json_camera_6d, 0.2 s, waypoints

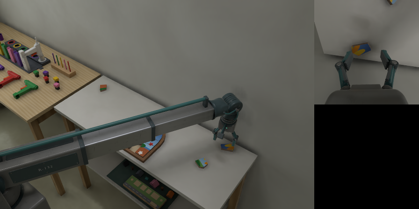R 313 167 1410, 2 75 66, -90 -28 34, 75. Base. Camera 1116, -2 -75 -66
{"arm": {"position": [0.313, 0.167, 1.410], "rotation": [-0.438, 0.602, -0.668, -0.899, -0.278, 0.339], "gripper": 0.075}, "base": [0.000, 0.000, 0.000]}

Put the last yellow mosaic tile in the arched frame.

{"arm": {"position": [0.330, 0.176, 1.414], "rotation": [-0.474, 0.593, -0.651, -0.880, -0.302, 0.366], "gripper": 0.075}, "base": [0.000, 0.000, 0.000]}
